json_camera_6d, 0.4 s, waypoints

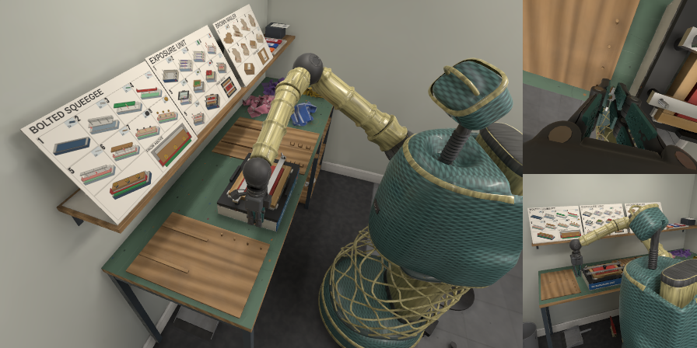R -20 164 1006, -3 74 67, 31 -63 71, 12. Camera 937, 2 -74 -68
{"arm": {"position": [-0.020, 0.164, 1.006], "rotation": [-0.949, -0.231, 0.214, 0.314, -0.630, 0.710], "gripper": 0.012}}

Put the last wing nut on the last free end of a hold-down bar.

{"arm": {"position": [-0.006, 0.083, 1.030], "rotation": [-0.992, -0.096, 0.078, 0.122, -0.666, 0.736], "gripper": 0.000}}
